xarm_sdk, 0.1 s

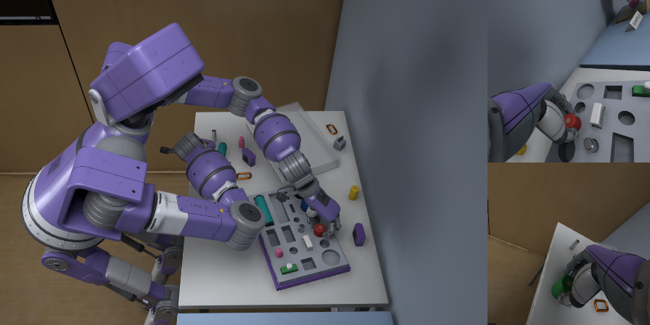R 225 195 47, 0 0 -100, 28 96 0, 37, tips 15 21 125, 24 73 125, 7 72 126, -10 40 66. L 574 -57 55, 0 0 -100, -87 50 0, 25, tips 15 -26 124, 24 -65 126, 6 -66 126, -10 -43 56. Base. Camera 350 -761 1141, 1 66 -75, 100 -1 0
right.set_servo_cartesian([225.1, 194.9, 46.9, 179.8, 0.2, 163.6])
right.set_gripper_position(325)
right.move_thumb(15.3, 21.1, 124.6)
right.move_index(23.7, 73.2, 125.4)
right.move_middle(6.7, 72.5, 125.7)
right.move_ring(-9.9, 40.3, 66.0)
left.set_servo_cartesian([574.3, -57.1, 54.9, 179.9, 0.2, -120.0])
left.set_gripper_position(220)
left.move_thumb(14.5, -25.8, 124.3)
left.move_index(23.6, -65.5, 125.6)
left.move_middle(5.8, -65.7, 125.7)
left.move_ring(-9.9, -42.6, 56.0)
base.move(0.0, 0.0, 0.0)

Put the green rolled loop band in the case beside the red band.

right.set_servo_cartesian([225.1, 195.0, 47.0, 179.8, 0.2, 163.6])
right.set_gripper_position(250)
right.move_thumb(15.3, 25.1, 124.5)
right.move_index(23.7, 68.1, 125.4)
right.move_middle(6.7, 66.5, 125.7)
right.move_ring(-9.8, 39.9, 65.9)
left.set_servo_cartesian([574.3, -57.1, 52.9, 180.0, 0.2, -120.0])
left.set_gripper_position(240)
left.move_thumb(14.5, -23.8, 124.3)
left.move_index(23.6, -67.5, 125.6)
left.move_middle(5.8, -66.3, 125.1)
left.move_ring(-9.9, -42.7, 55.9)
base.move(0.0, 0.1, 0.0)
